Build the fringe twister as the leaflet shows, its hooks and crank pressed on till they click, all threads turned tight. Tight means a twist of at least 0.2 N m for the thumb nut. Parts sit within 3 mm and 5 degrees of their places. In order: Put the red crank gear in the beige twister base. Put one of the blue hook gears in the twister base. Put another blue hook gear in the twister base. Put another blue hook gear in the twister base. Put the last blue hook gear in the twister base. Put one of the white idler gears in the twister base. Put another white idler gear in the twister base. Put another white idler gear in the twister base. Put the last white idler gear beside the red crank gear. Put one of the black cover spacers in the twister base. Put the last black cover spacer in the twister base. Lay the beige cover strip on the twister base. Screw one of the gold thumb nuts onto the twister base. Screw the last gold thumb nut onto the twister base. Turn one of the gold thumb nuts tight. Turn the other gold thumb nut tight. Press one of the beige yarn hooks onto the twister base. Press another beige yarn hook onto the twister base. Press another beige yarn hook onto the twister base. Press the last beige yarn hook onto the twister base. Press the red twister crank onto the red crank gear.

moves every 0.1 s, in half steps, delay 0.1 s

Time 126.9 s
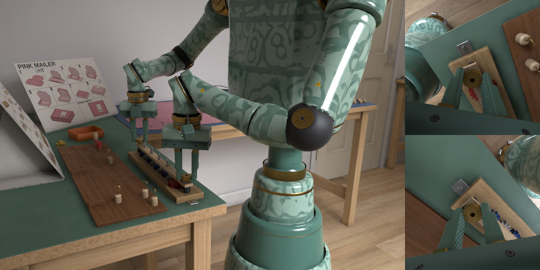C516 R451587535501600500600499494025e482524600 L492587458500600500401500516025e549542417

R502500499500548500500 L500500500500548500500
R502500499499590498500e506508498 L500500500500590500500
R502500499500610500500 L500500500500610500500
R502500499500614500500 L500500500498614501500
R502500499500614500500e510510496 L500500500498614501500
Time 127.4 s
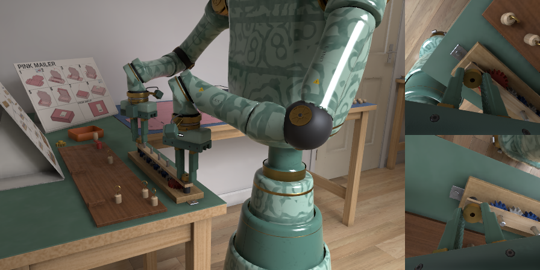C516 R451587535501600500583499444025e482525600 L492587458500600500423500564025e548540414

R502500499500616500500 L500500500500616500500
R502500499500616500500 L500500500500616500500
R502500499500616500500e510512496 L500500500498616501500e495492492
R501500502500616500500 L500500500498616501500
R501500502500616500500 L500500500498616501500
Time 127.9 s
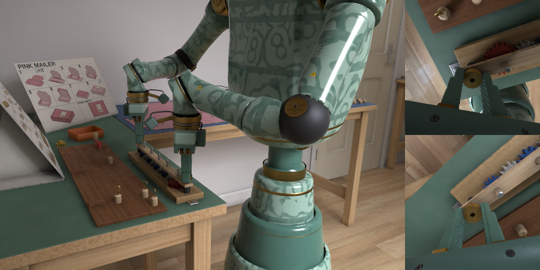C516 R451587534501600499493500400025e484528599 L492587458500600500517500599025e545537411

R501500502500614500500e510512494 L500500500498614501500
R501500502500616500500 L500500500498614501500
R503500501500616500500 L500500500499614503500
R503500501502616499500e510510494 L500500500499616503500e498494494
R503500501502614499500 L499500498498616501500
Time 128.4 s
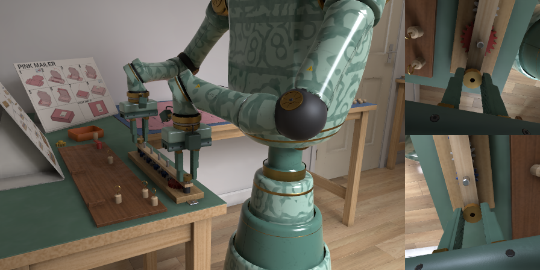C516 R451587534500600499410500456025e487530598 L492587458501600500593499536025e543534408

R503500501500616500500 L499500498498616501500
R503500501500616500500e511512495 L499500498499616503500
R503500501500616500500 L499500498499616503500
R503500501500616500500e514514491 L499500498499616503500
R503500501500616500500 L499500498499616503500
